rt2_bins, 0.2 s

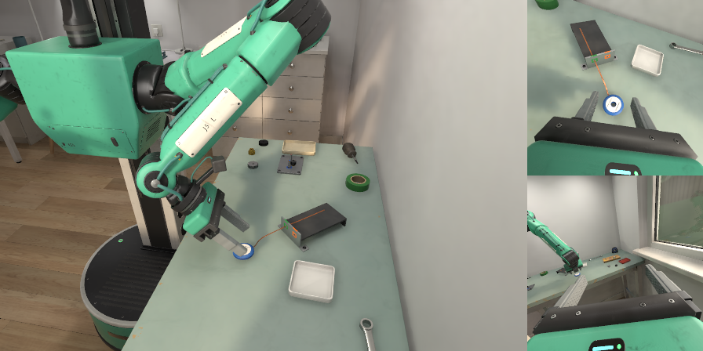R 514 -82 258, 40 92 -7, 92 -40 2, 110. L 385 485 44, -10 68 -72, 99 16 1, 61. Camera 874 627 521, -82 -16 -54, -18 98 -1

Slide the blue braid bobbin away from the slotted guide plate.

0 128 128 128 128 128 128 0 128 129 116 126 128 129 115
